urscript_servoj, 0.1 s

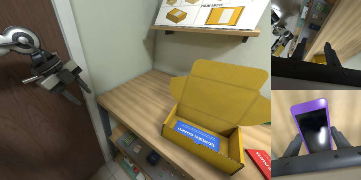R joints 91 89 -87 58 -92 93 -81, 314 -684 867, 0 0 -100, -77 64 0, 71. L joints 125 58 -116 108 -62 66 -78, 443 192 958, 15 -38 -91, 83 -46 32, 44. Torso joints 306. Base. Head 0 34. Camera 129 0 1198, 83 0 -56, 0 -100 0
servoj([1.5825, 1.5510, -1.5165, 1.0179, -1.6070, 1.6254, -1.4116]) # right
rq_move(89) # right
servoj([2.1741, 1.0089, -2.0259, 1.8846, -1.0789, 1.1590, -1.3633]) # left
rq_move(152) # left
set_torso([0.306])
set_base([0.000, 0.000, 0.0000])
set_head([-0.0006, 0.5940])

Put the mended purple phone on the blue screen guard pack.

servoj([1.6378, 1.6989, -1.5161, 1.3326, -1.6088, 1.6869, -1.2525]) # right
rq_move(103) # right
servoj([2.1742, 1.0095, -2.0242, 1.8837, -1.0782, 1.1609, -1.3638]) # left
set_base([0.000, 0.000, -0.0005])
